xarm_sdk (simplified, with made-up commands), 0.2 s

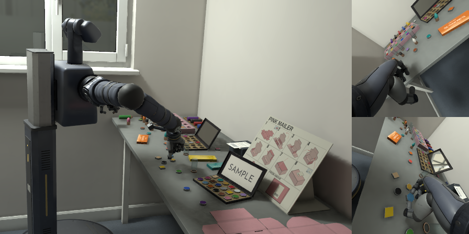R 372 -368 38, 2 2 -100, 69 72 3, 12, tips 17 27 106, 18 64 108, 6 43 70, -10 40 62, -21 39 56. L 383 323 80, 4 2 -100, -94 34 -3, 22, tips 16 -21 106, 17 -72 108, 6 -43 74, -9 -40 66, -21 -39 59. Base. Camera -599 -1757 659, 56 79 -24, 82 -56 6
right.set_servo_cartesian([372.2, -368.3, 38.3, 178.3, -0.2, 136.0])
right.set_gripper_position(102)
right.move_thumb(17.1, 26.9, 106.3)
right.move_index(17.6, 63.6, 107.9)
right.move_middle(6.1, 43.5, 70.1)
right.move_ring(-9.7, 40.4, 62.1)
right.move_little(-21.4, 39.5, 56.4)
left.set_servo_cartesian([382.9, 322.6, 79.8, -178.1, 2.2, -109.9])
left.set_gripper_position(192)
left.move_thumb(16.4, -21.1, 106.3)
left.move_index(16.7, -72.1, 107.7)
left.move_middle(6.2, -43.3, 74.2)
left.move_ring(-9.5, -40.1, 65.5)
left.move_little(-21.0, -39.4, 59.1)
base.move(0.0, 0.0, 0.0)

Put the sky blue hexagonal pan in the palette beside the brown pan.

right.set_servo_cartesian([407.9, -327.0, 48.2, 177.9, 0.1, 135.0])
right.set_gripper_position(88)
right.move_thumb(17.0, 27.5, 106.3)
right.move_index(17.6, 61.3, 107.0)
right.move_middle(6.1, 43.4, 70.7)
right.move_ring(-9.9, 40.6, 62.7)
right.move_little(-21.0, 39.5, 57.2)
left.set_servo_cartesian([382.7, 322.5, 79.9, -178.1, 2.2, -109.9])
left.move_thumb(16.3, -21.0, 106.3)
left.move_index(16.7, -72.2, 107.6)
left.move_middle(6.2, -43.3, 74.3)
left.move_ring(-9.5, -40.0, 65.5)
left.move_little(-21.6, -39.5, 58.6)
base.move(-0.1, 0.0, 0.0)
